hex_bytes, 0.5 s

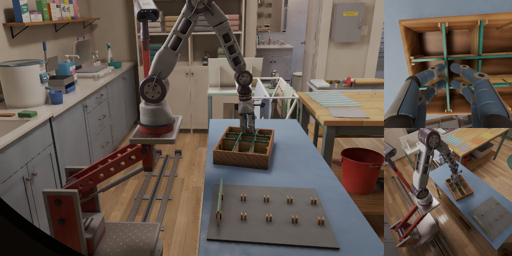R 253 537 1476, 12 99 -3, -32 1 -95, 9, tips 18 -13 147, 18 12 147, -18 13 146, -18 -12 147. Base. Camera 620, -1 33 94, 100 2 0

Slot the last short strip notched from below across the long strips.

82FCC36FB79A7FDAF0D688007EC8008008127FC80080580C800800800800800800
